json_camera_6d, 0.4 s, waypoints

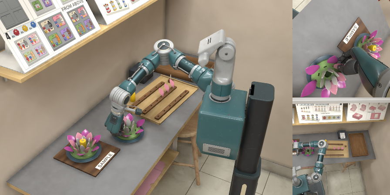R -122 159 1659, 15 35 92, -48 84 -24, 0, tips 15 41 124, 24 54 125, 7 53 125, -10 43 56, -22 42 51. Base. Camera 1125, 0 -83 -56
{"arm": {"position": [-0.122, 0.159, 1.659], "rotation": [0.863, 0.408, -0.297, -0.481, 0.842, -0.244], "gripper": 0.000, "thumb": [0.015, 0.041, 0.124], "index": [0.024, 0.054, 0.125], "middle": [0.007, 0.053, 0.125], "ring": [-0.010, 0.043, 0.056], "little": [-0.022, 0.042, 0.051]}, "base": [0.000, 0.000, 0.000]}

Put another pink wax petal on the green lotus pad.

{"arm": {"position": [-0.120, 0.162, 1.660], "rotation": [0.862, 0.408, -0.301, -0.486, 0.834, -0.261], "gripper": 0.000, "thumb": [0.016, 0.057, 0.118], "index": [0.022, 0.047, 0.122], "middle": [0.005, 0.042, 0.119], "ring": [-0.010, 0.042, 0.056], "little": [-0.021, 0.041, 0.052]}, "base": [0.000, 0.000, 0.000]}
